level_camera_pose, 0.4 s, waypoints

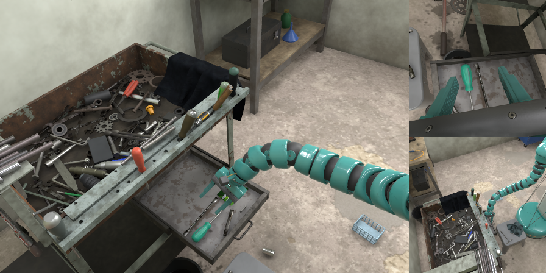R -57 940 651, -67 71 -20, -66 -46 60, 64. Camera 1136, -6 69 72, 100 8 0
R486735413433571480434454560064

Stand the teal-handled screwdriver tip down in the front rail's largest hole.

R486760412433571480434454560064
